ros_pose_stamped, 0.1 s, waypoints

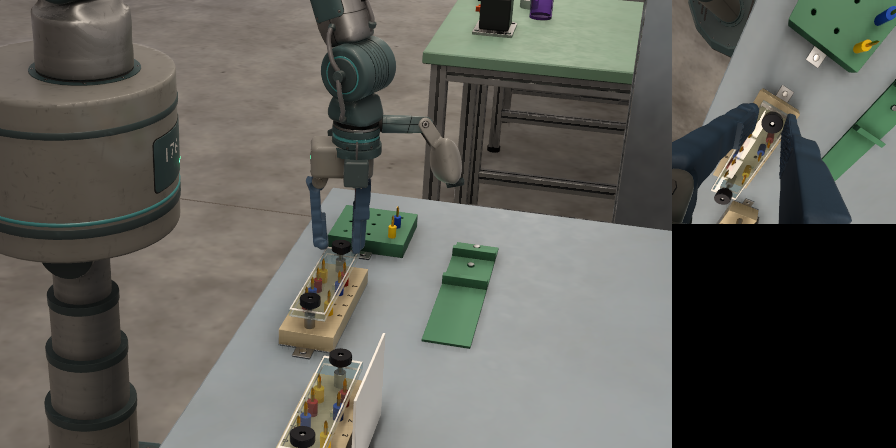R 483 -247 70, 0 0 -100, 99 14 0, 33. Camera 601 -1638 752, -9 90 -43, 99 11 3
pose: {position: {x: 0.4834, y: -0.2467, z: 0.0705}, orientation: {x: 0.657, y: 0.754, z: -0.002, w: 0.001}}
gripper: {position: 0.0326}

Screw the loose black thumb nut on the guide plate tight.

pose: {position: {x: 0.4796, y: -0.2384, z: 0.0699}, orientation: {x: 0.382, y: 0.924, z: -0.002, w: 0.001}}
